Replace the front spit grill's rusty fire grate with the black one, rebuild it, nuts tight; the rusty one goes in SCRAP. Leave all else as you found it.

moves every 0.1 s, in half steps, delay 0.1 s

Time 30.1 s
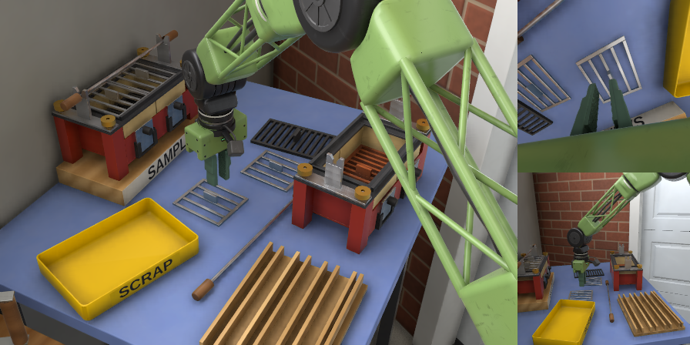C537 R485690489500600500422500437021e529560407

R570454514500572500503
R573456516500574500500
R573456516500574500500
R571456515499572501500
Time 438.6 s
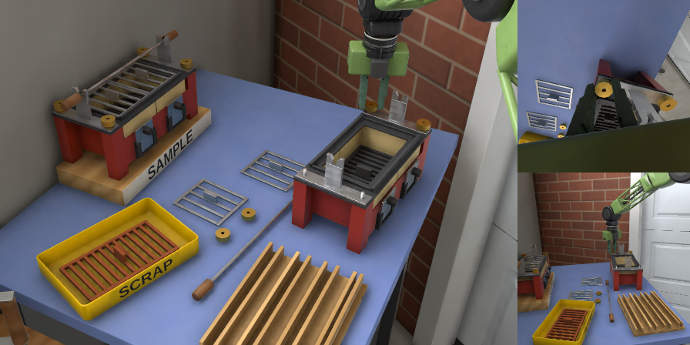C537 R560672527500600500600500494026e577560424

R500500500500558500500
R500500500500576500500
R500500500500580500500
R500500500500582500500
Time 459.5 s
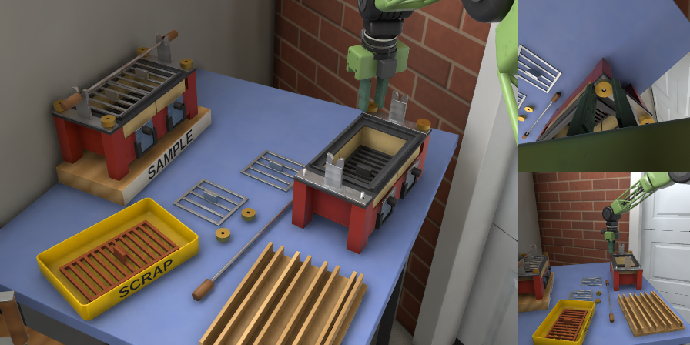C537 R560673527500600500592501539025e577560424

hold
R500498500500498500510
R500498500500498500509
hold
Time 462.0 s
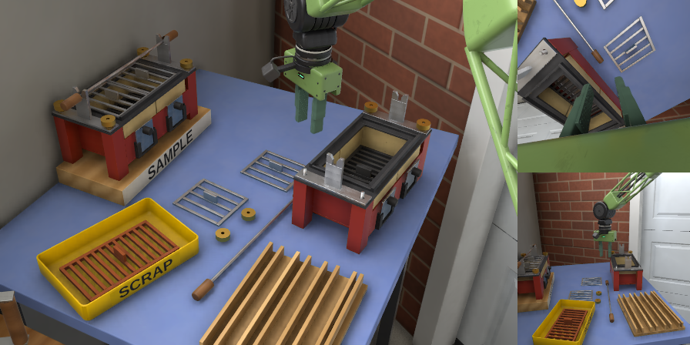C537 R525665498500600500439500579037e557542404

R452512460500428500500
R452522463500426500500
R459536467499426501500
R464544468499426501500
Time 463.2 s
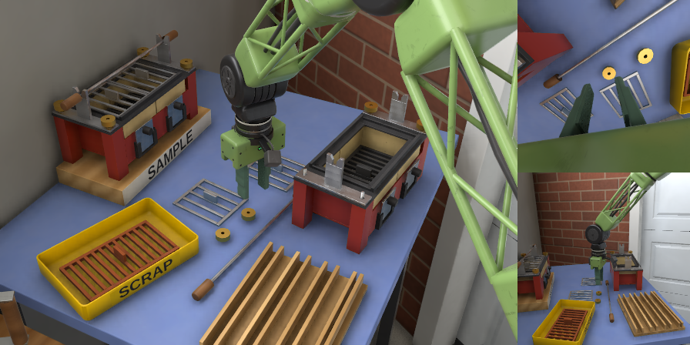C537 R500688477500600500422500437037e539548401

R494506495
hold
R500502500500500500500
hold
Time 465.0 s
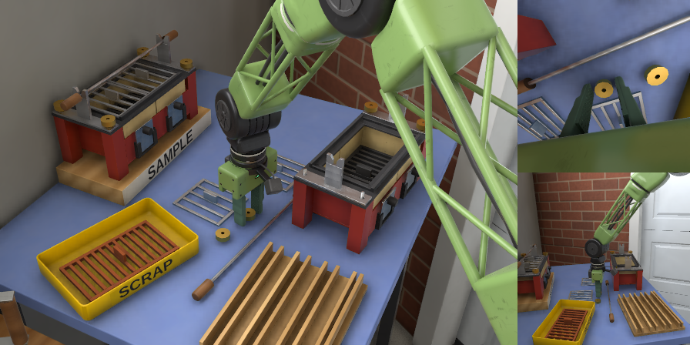C537 R498703476500600500435500424037e535555406

hold
hold
hold
hold
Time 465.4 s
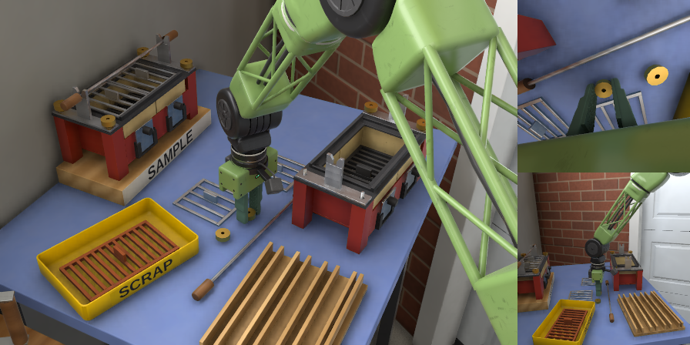C537 R498703476500600499435499424025e535555406

hold
hold
hold
R500486500
R500472500500494500500
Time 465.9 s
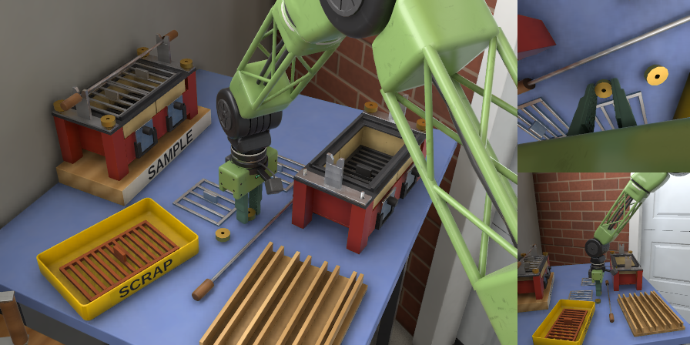C537 R498703476500600499435499424024e535555406

R507458498500474500500
R513450498500452500500
R516442498500438500500
R516438498500432500500
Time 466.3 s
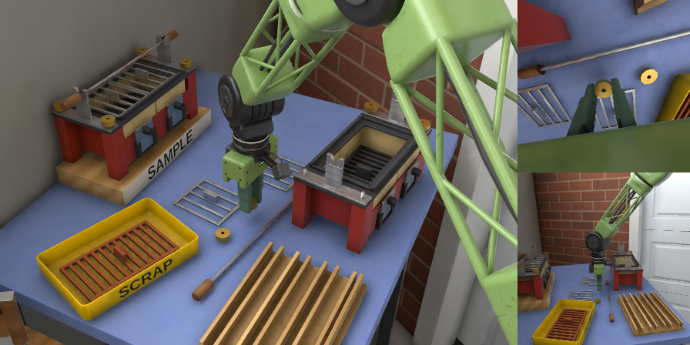C537 R499696476500600499446499416024e538550403

R518440498500430500500
R521438498500430500500
R525440496500428500500
R528442496500428500500
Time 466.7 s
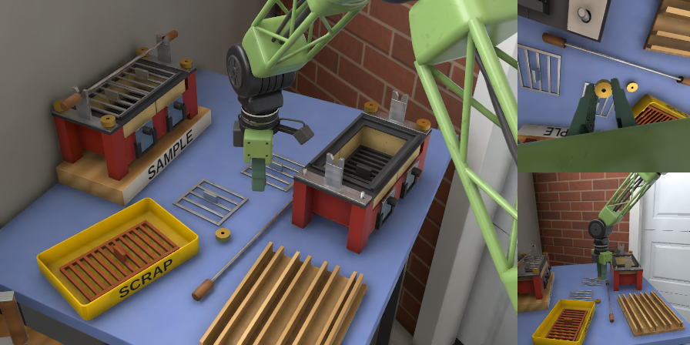C537 R503681475500600500502500400024e543542397

R531444496500428500500
R532446495500428500500
R535446495500430500500
R537446496500430500500
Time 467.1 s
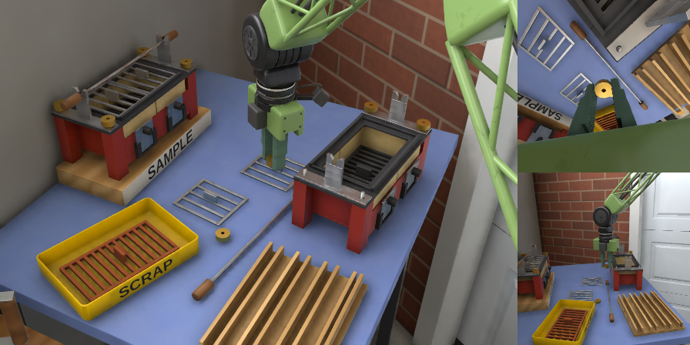C537 R510668474500600500554500416024e549534392

R540450496500428500500
R538454495500428500500
R535472495500428500500
R532496498500430500500
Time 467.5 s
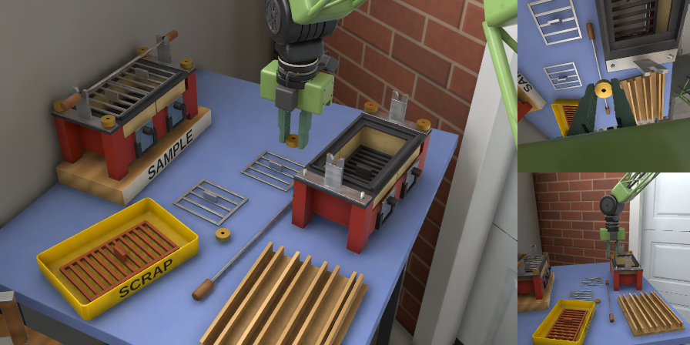C537 R518657473500600500590500456024e556527386

R521524498500434500500
R508540497500442500500
R501536499500458500500
R500522500500474500500
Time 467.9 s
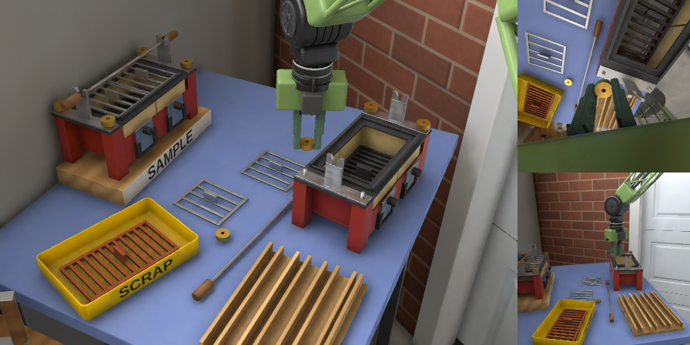C537 R523661473500600500600500505024e558527387

R500508500
hold
R500500500500500500500
hold
hold
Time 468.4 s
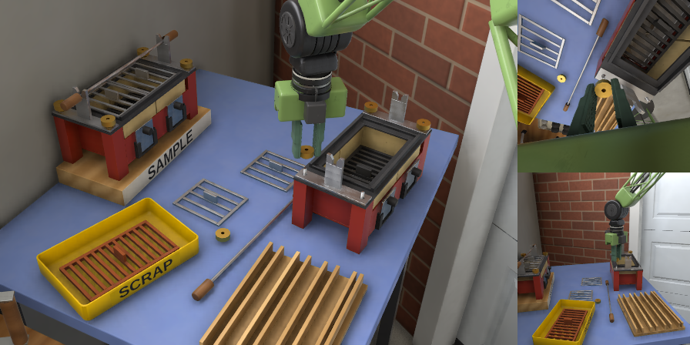C537 R523664473500600500599500516024e557529389

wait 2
R500512500
R500526500
R499534501
R500530500
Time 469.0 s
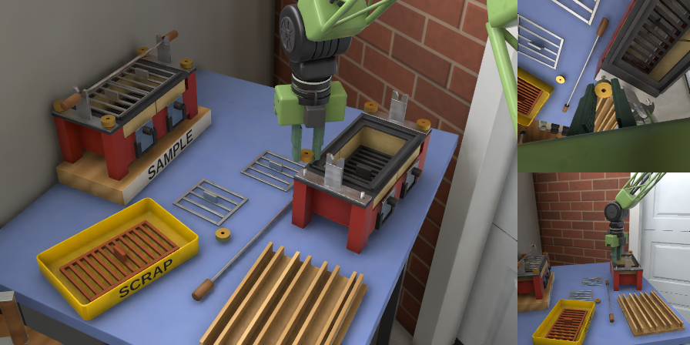C537 R523666472500600500599500516024e557530390

R500524500
R500518500
hold
hold
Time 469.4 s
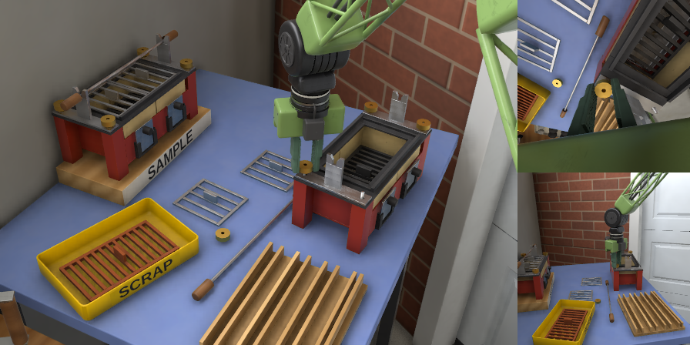C537 R523672473500600500599500516025e556532393

R500504500500534500500
R500504500501568499500
R500504500500580500500
R500502500500582500500
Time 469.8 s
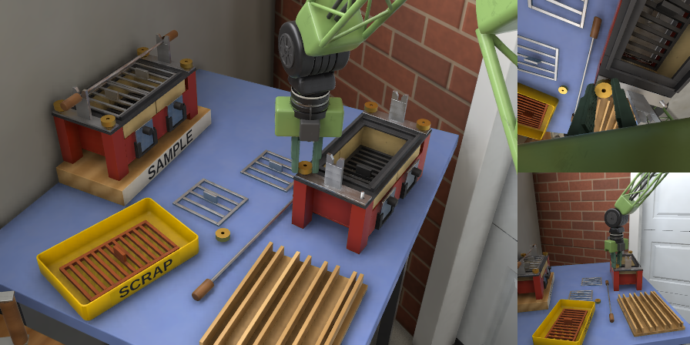C537 R523672473500600500600500492024e556532393

R500502500500582500500
R500502500500582500500
R500502500499582499500
R500502500500580500500
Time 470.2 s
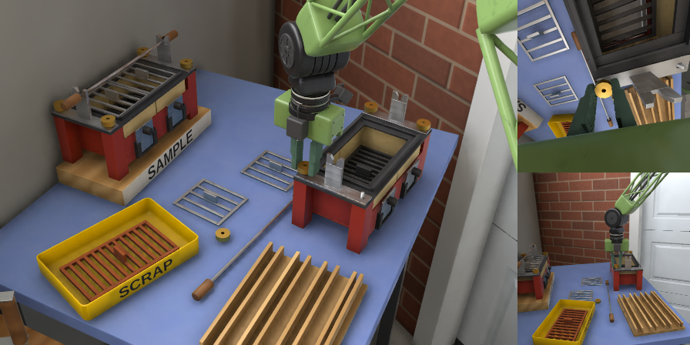C537 R523672473500600500576500435024e556532392

R500502500500580500500
R500502500500582500500
R500502500500582500500
R500502500500580500500
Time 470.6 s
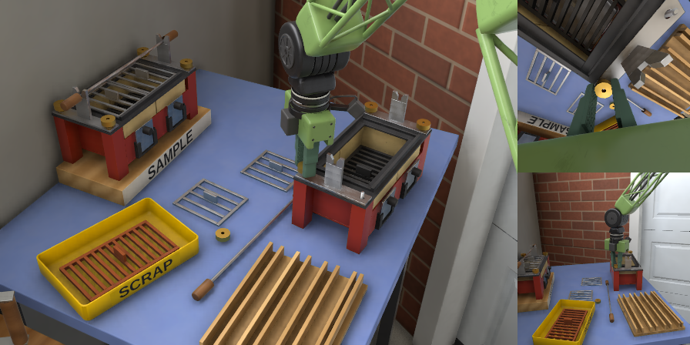C537 R523672473500600500524500403024e556532392

R500502500500580500500
R499502501500580500500
R499502501500580500500
R499502501500582500500
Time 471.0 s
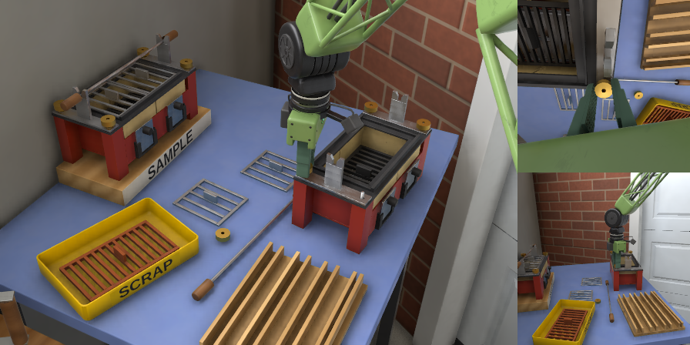C537 R523672472500600500471500404024e556532392

R499502501500582500500
R499502501500580500500
R499502501500580500500
R500502503500580500500
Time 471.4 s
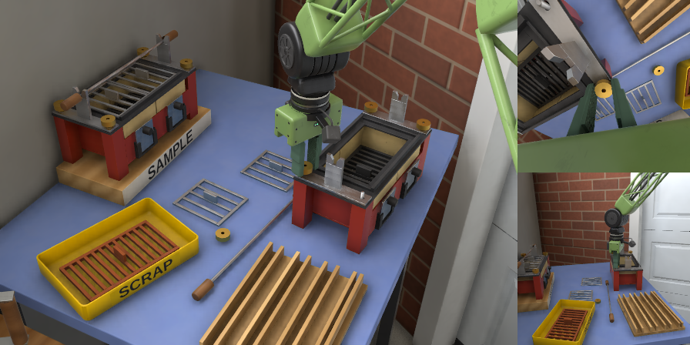C537 R523672472500600500421500439024e556532392

R500502503500580500500
R500502503500580500500
R499502501500582500500
R499502501500582500500
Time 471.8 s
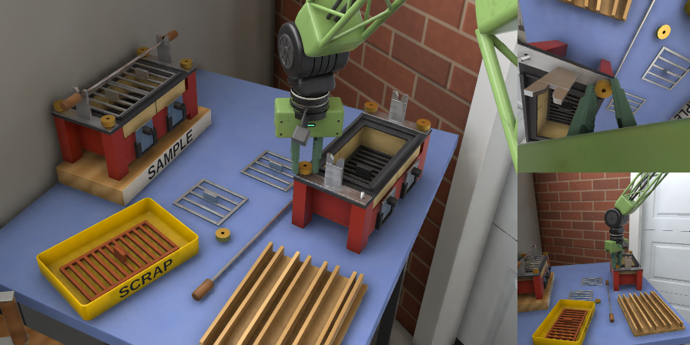C537 R523672472500600500400500504024e555532392

R500502503500580500500
R501502501500580500500
R501502501500580500500
R501502501500580500500
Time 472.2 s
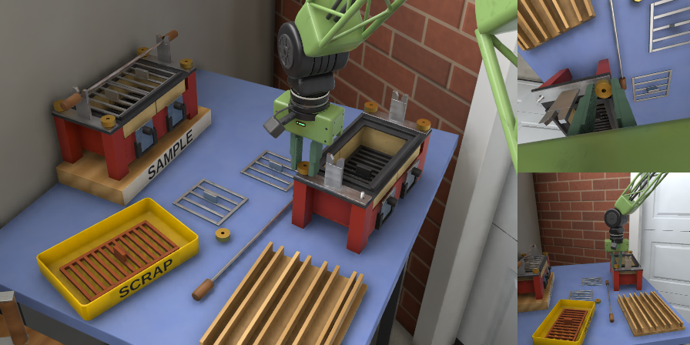C537 R523672472500600500421500561024e555532393

R501502501500580500500
R501502501500582500500
R501500501500582500500
R501500501500580500500
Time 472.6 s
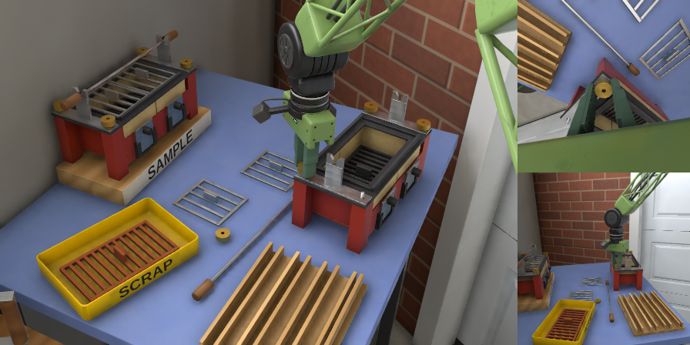C537 R523672472500600500471500596024e555532393

R501500501500580500500
R501500501500580500500
R501500501500580500500
R501500501500582500500
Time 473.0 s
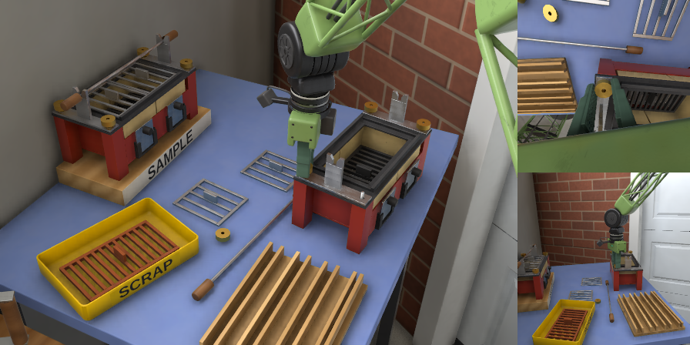C537 R523672472500600500525500597024e556532393

R501500501500582500500
R501500501500570500500
R501500501500538500500
R501500501500512500500
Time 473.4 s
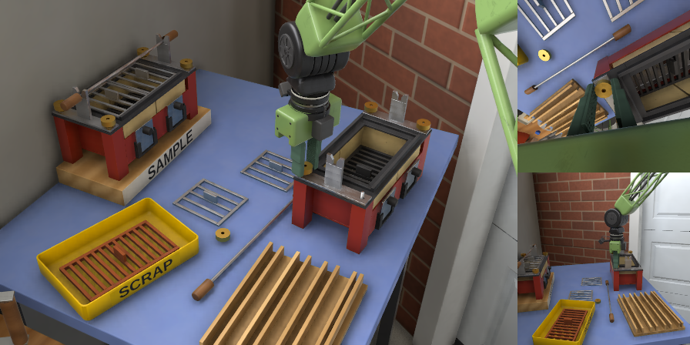C537 R523672473500600500579500561024e556532393

hold
hold
R500500500500498500510
R500500500500498500509
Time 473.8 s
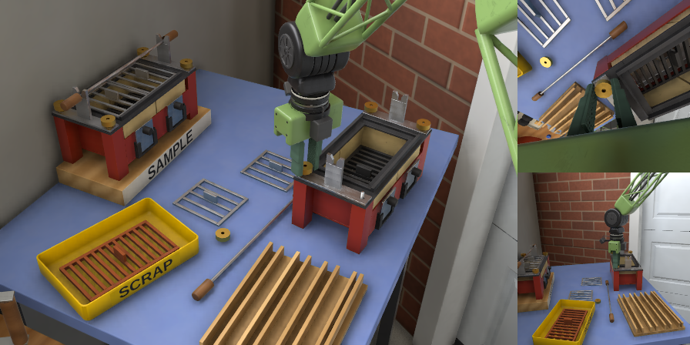C537 R523672473500600500583500556024e556532393

hold
hold
R500500500500490500500
R500500500500460500500
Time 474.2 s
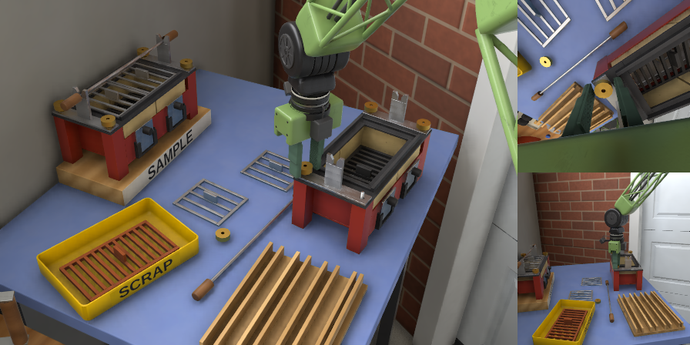C537 R523672473500600500582500557034e556532393

R500500500500432500500
R500500500500420500500
R500500500500418500500
R500500500500420500500
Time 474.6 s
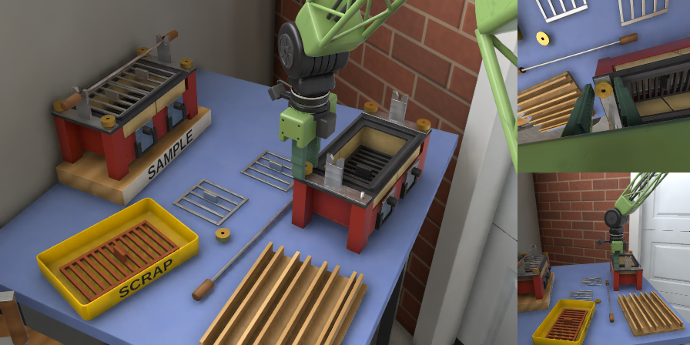C537 R523672473500600500550500587034e556532393

R500500500500420500500
R500500500500420500500
R500500500500420500500
R500500500500420500500
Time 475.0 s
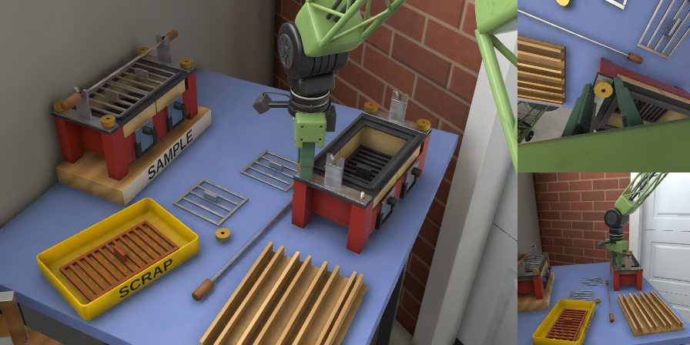C537 R523672473500600500491500600034e555532393

R500500500500418500500
R500500500500418500500
R500498500500420500500
R500498500500420500500
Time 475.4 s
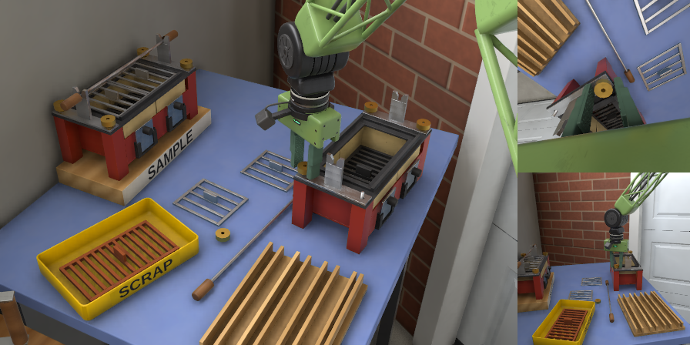C537 R523672473500600500434500575034e555532393

R500500500500420500500
R500500500500420500500
R500500500500420500500
R500500500500420500500
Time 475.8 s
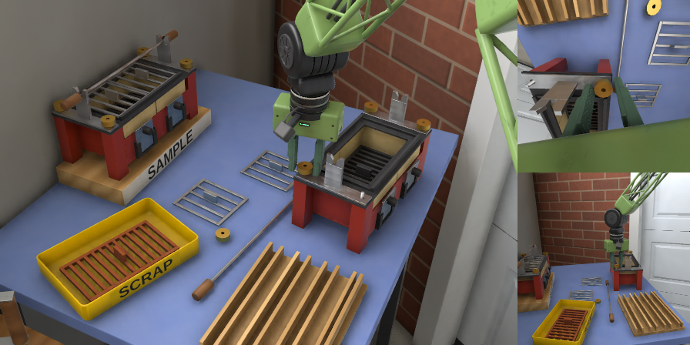C537 R523672473500600500403500524034e556532392

R500500500499420499500
R500500500499420499500
R500500500500418500500
R500500500499418501500
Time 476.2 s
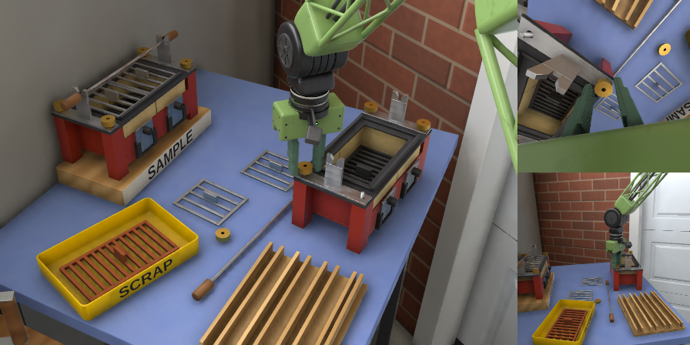C537 R523672473501600500407500463034e555532393

R500500500500420500500
R500500500500420500500
R500498500500420500500
R500500500500420500500
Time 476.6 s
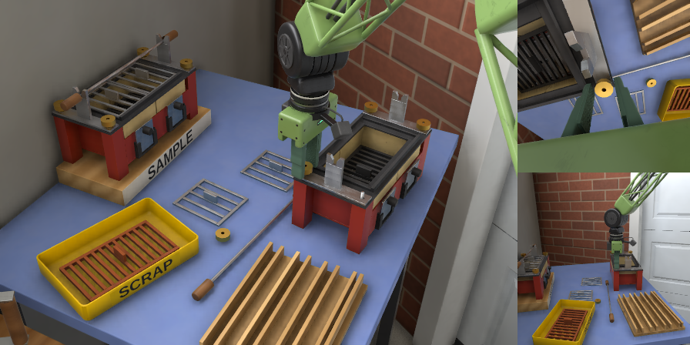C537 R523672473500600500446500416034e555532393

R500500500500420500500
R500500500500420500500
R500500500500420500500
R500500500500420500500
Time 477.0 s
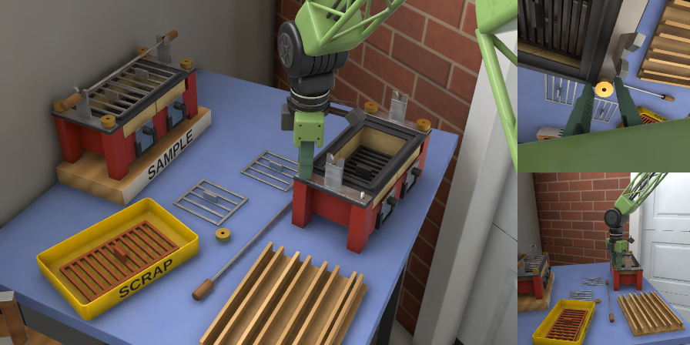C537 R523672473500600500505500400034e556532392

R500498500500420500500
R500500500500418500500
R500500500500418500500
R500500500500420500500
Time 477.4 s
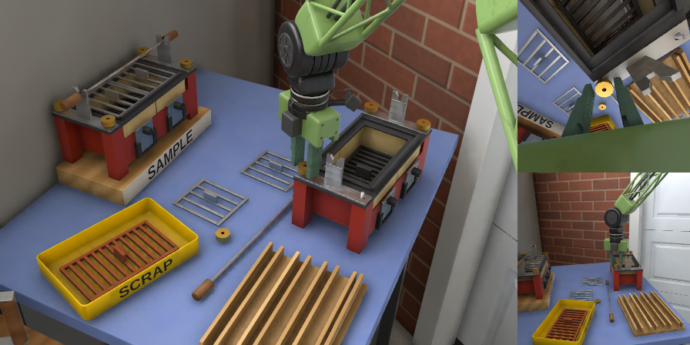C537 R523672473500600500555500417034e556532392

R500500500500420500500
R500500500500420500500
R500500500500420500500
R500498500500420500500
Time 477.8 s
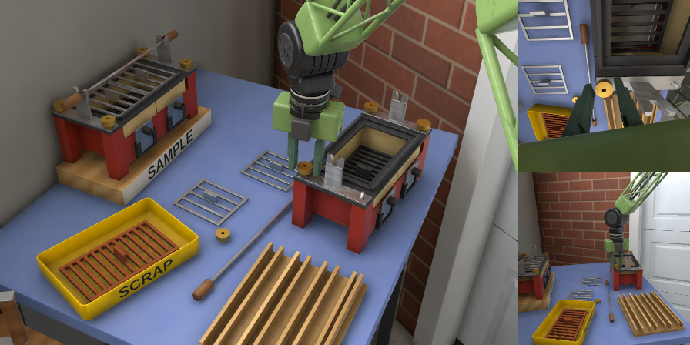C537 R523672473500600500596500472034e556532392

R500500500500434500500
R500500500500468500500
R500500500500492500500
hold
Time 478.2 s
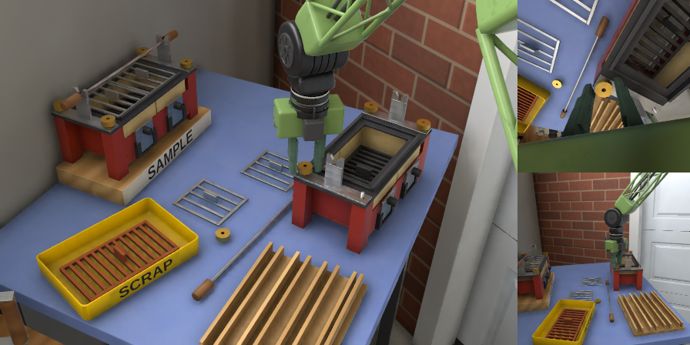C537 R523672473500600500599500516034e556532392

R500500500500500500466
hold
hold
hold
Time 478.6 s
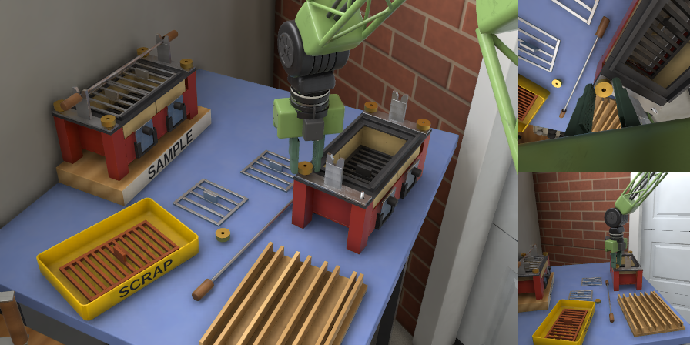C537 R523672473500600500599500517027e556532392

hold
hold
R500500500500516500500
R500500500500548500500
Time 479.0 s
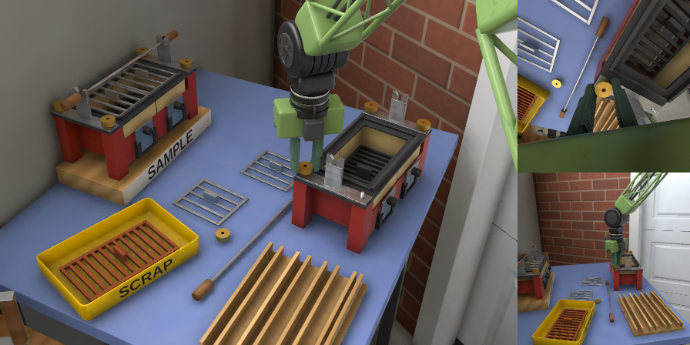C537 R523672473500600500599500517026e556532392

R500500500500572500500
R500500500500580500500
R500500500500580500500
R500500500500580500500
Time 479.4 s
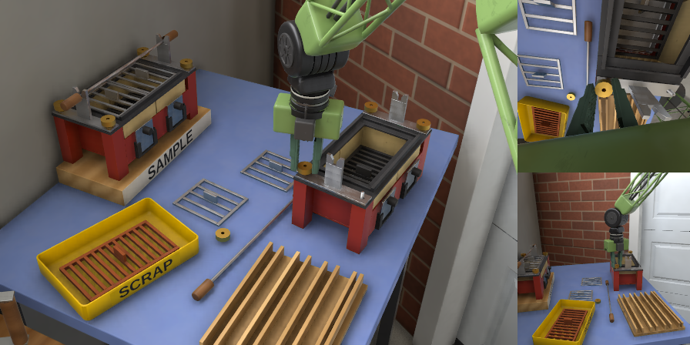C537 R523672473500600500595500470026e556532392

R500500500500582500500
R500500500500582500500
R500500500500580500500
R500500500500580500500
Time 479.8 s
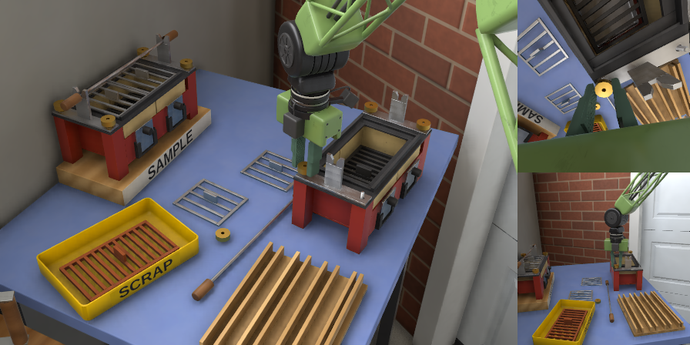C537 R523672473500600500560500420026e556532392

R499500501500580500500
R499500501500580500500
R499500501500580500500
R499500501500580500500
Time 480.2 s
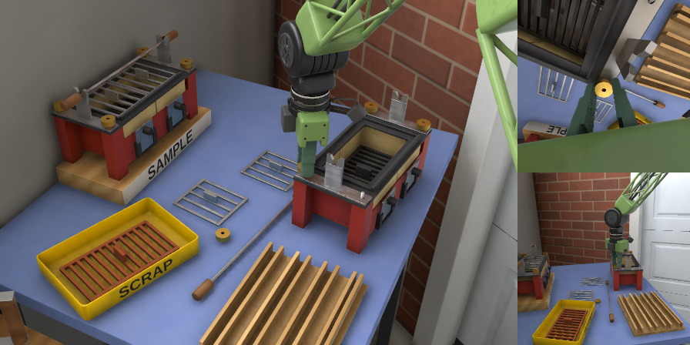C537 R523672472500600500511500401026e556532392

R499500501500582500500
R499500501500582500500
R499500501500580500500
R499500501500580500500
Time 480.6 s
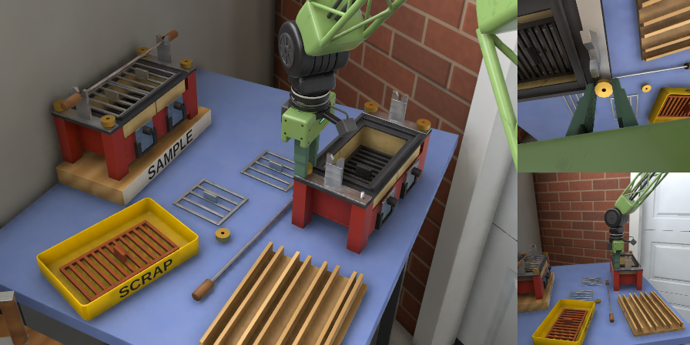C537 R523672472500600500444500417026e556532392

R499500501500580500500
R500500503500580500500
R500500503500580500500
R500500503501582499500
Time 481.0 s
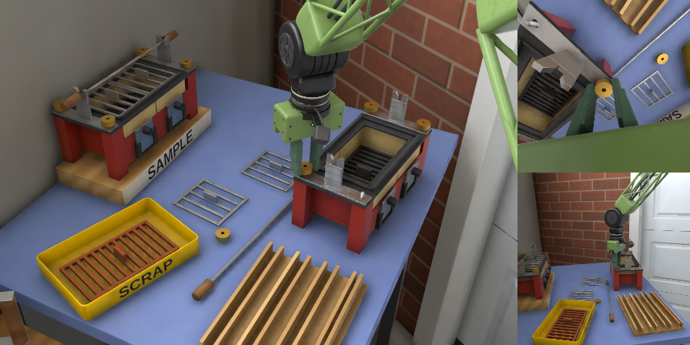C537 R523672472500600500407500464026e556532392

R500500503501582499500
R500500503500580500500
R500500503500580500500
R500500503501580499500
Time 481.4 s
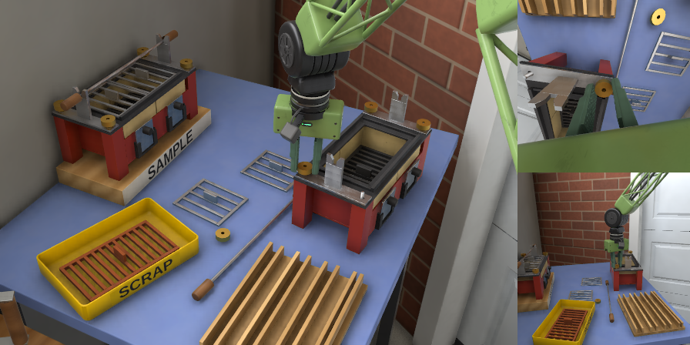C537 R523672472500600500403500525026e556532392

R500500503501580499500
R500500503500580500500
R501500501500580500500
R501500501500582500500
